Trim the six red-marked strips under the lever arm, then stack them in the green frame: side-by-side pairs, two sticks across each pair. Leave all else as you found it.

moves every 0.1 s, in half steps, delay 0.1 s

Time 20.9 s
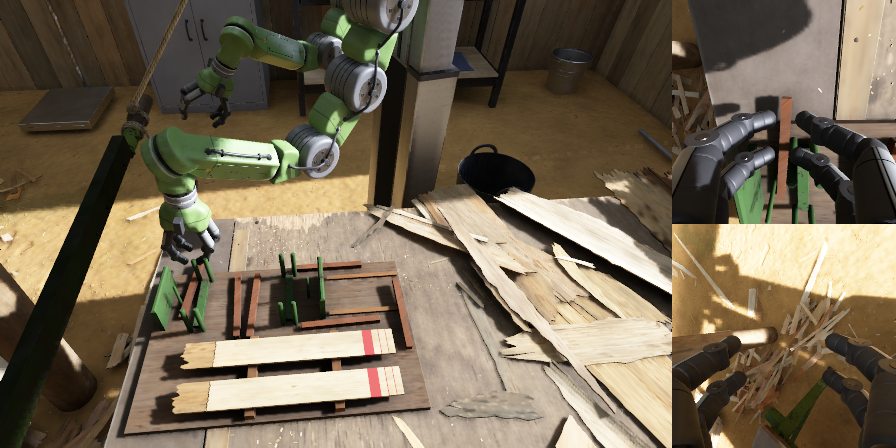C544 R400642509443582496574553542073t518455647i518544646m482544646r482456646e485618559 L421663397492600500600508501018t518518646i518484646m482483646r482516645e481628438

L497514495501502502500r500503501
hold
hold
L497484495
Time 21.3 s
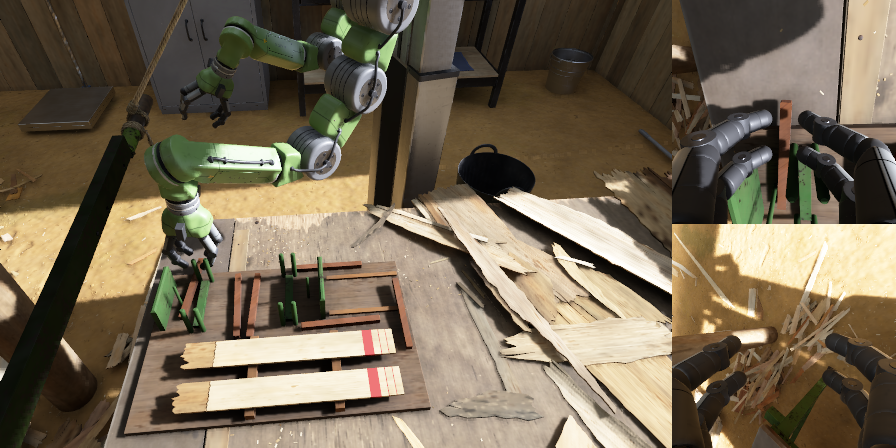C544 R400642509443582496574553542073t518455647i518544646m482544646r482456646e485618559 L420665397491600500600509500022t518520647i518481646m482481646r482520647e482629439

L497462495500502500500
L493442492501510497500
L489436490502518496500r500499500
L476448484505536492500
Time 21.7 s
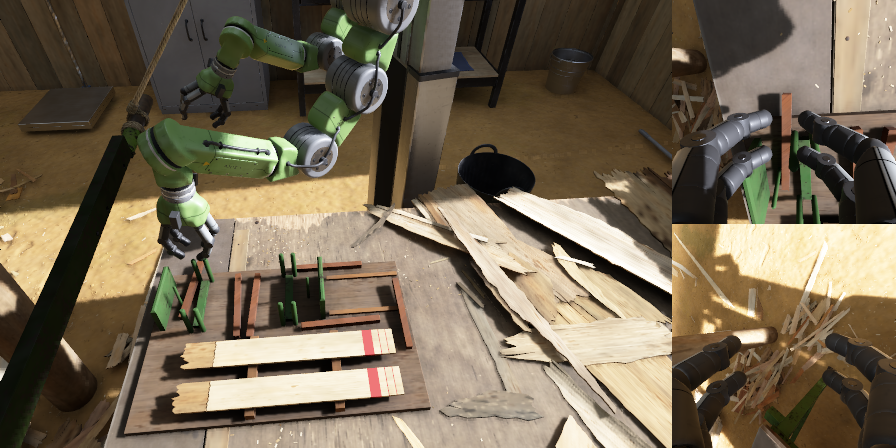C544 R400642509443582496574553542073t518455647i518544646m482544646r482456646e485618559 L420655396492600501600508496022t518520647i518481646m482481646r482520647e480626437

L467472476505556490500
L462492467506568487500
L462502464505570490500
L470506466505568490500
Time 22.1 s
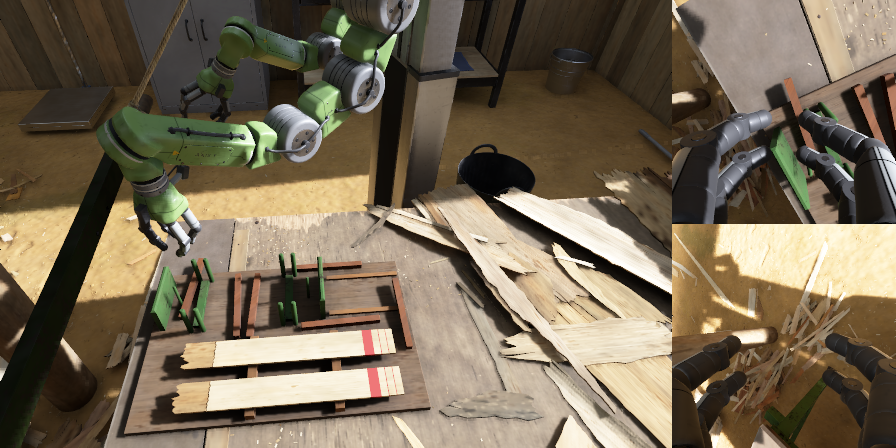C544 R400642509443582496574553542073t518455647i518544646m482544646r482456646e485618559 L415648392501600506591502458022t518520647i518481646m482481646r482520647e472612431

L482506471505568490500
L493506474505568490500
L503506475505570490500
L513506476504570488500
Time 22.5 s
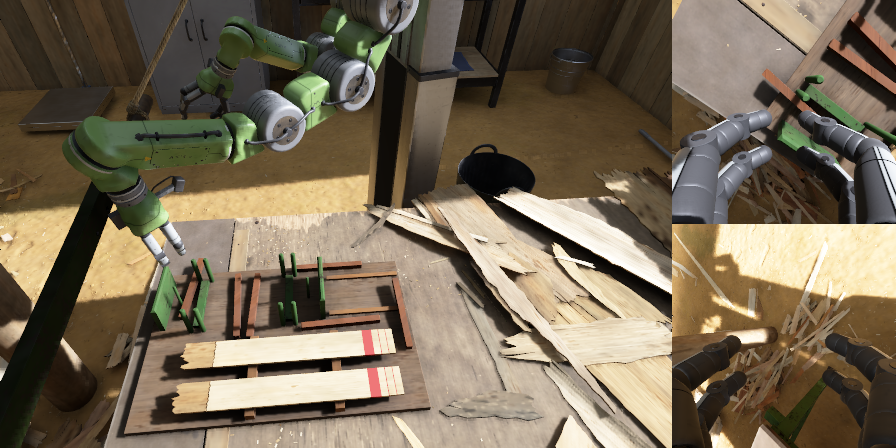C544 R400642509443582496574553542073t518455647i518544646m482544646r482456646e485618559 L413648387512599508560499420022t518520647i518481646m482481646r482520647e465602426

L523508479504566488500
L532510483505560490500
L536512486504552491500
L528514488503540493500
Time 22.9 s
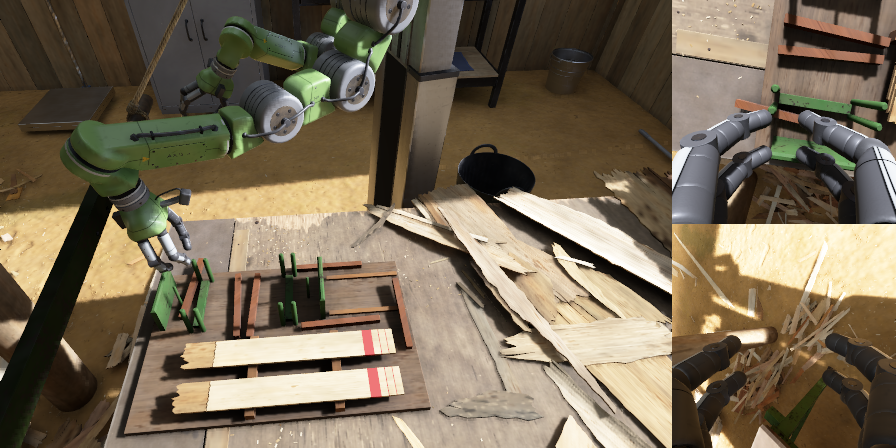C544 R400642509443582496574553542073t518455647i518544646m482544646r482456646e485618559 L420649384522597504518499402022t518520647i518481646m482481646r482520647e464597425

L518518491503530493500
L508514493502518496500
hold
hold
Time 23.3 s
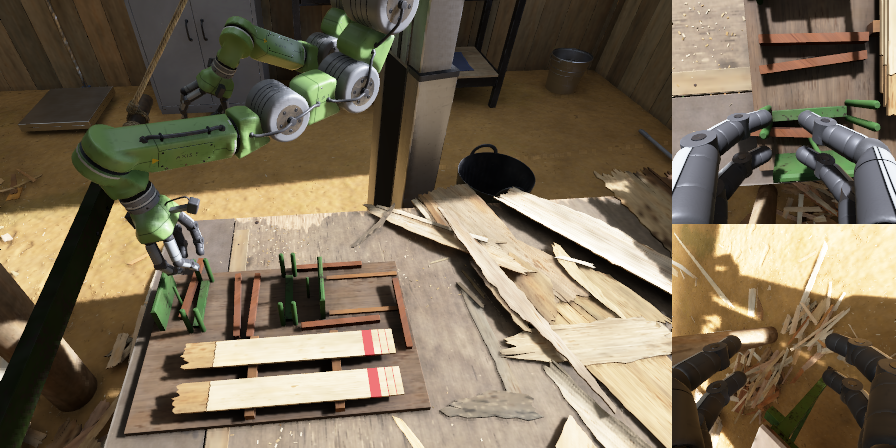C544 R400642509443582496574553542073t518455647i518544646m482544646r482456646e485618559 L424650383525597500499501400022t518520647i518481646m482481646r482520647e467597427

hold
L473506502498488501500
L452504510497472502500e483488510
L441504519494454506500e483490515
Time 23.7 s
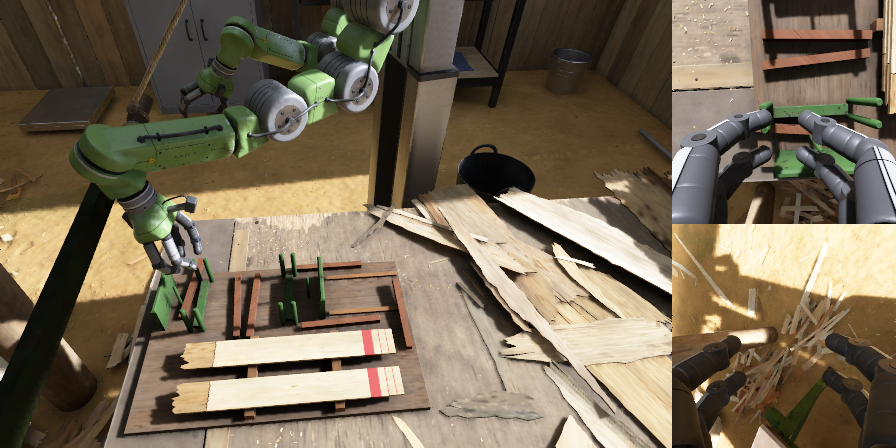C544 R400642509443582496574553542073t518455647i518544646m482544646r482456646e485618559 L421650384525597501505500400022t518520647i518481646m482481646r482520647e466597427

L447506528492442507500
L462506534492436510500e508514528
L481504535492432510500e525518534
L503512536492430510500e542528538
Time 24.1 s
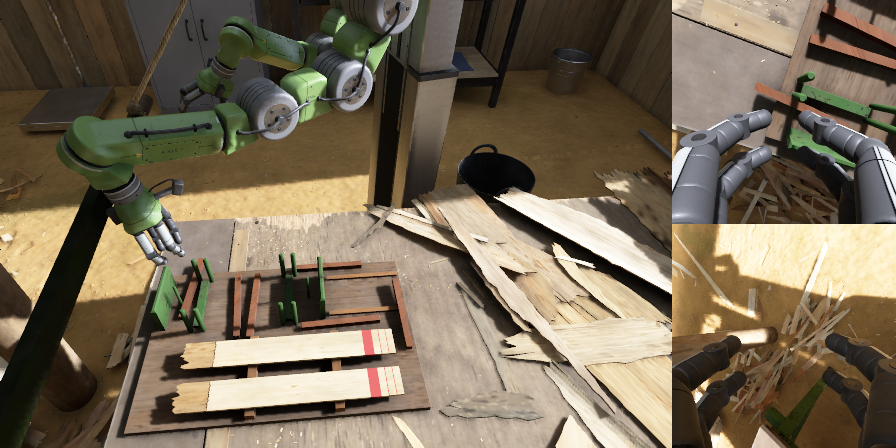C544 R400642509443582496574553542073t518455647i518544646m482544646r482456646e485619559 L412650391518598504545496411022t518520647i518481646m482481646r482520647e462597428

L516520535492430510500e551540542
L521528532492432510500e557550545
L523534526492432507500
L519540516492432507500
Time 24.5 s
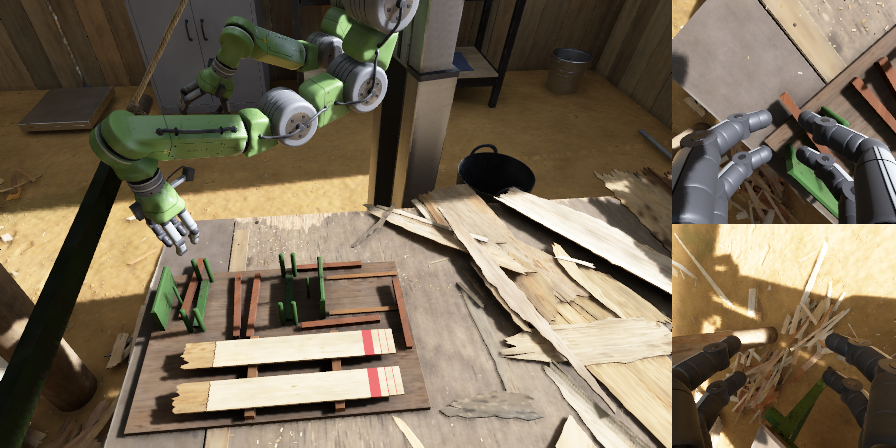C544 R400642509443582496574553542073t518455647i518544646m482544646r482456646e485618559 L416653399509599505582495443022t518520647i518481646m482481646r482520647e470605434

L513544511492436507500
L511546507494444506500
L508542505494452506500
L504536502496464505500
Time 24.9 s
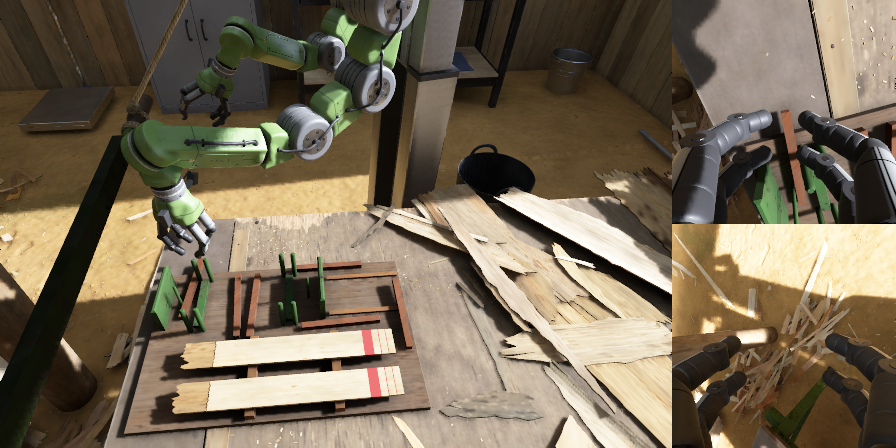C544 R400642509443582496574553542073t518455647i518544646m482544646r482456646e485618559 L419661401502600502599498483022t518520647i518481646m482481646r482520647e478616439

L501530502498474504500
L499518498
L498510497500496500500
hold
